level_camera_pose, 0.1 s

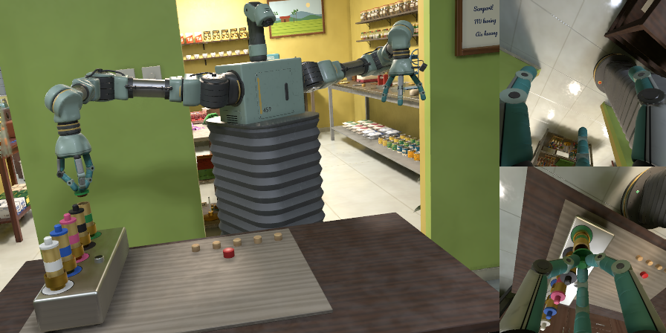R -507 316 1269, 1 100 0, 100 -1 2, 10, tips 0 -13 146, 12 7 146, -11 6 146. L 552 223 1769, 0 100 0, -38 0 -93, 142, tips 0 82 147, 71 -41 147, -71 -41 147. Base. Camera 561, -2 23 97, 100 10 0
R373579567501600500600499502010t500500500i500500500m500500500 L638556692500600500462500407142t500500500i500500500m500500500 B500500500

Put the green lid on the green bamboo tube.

R372581567500600500600500500000t500509495i487493493m513493492
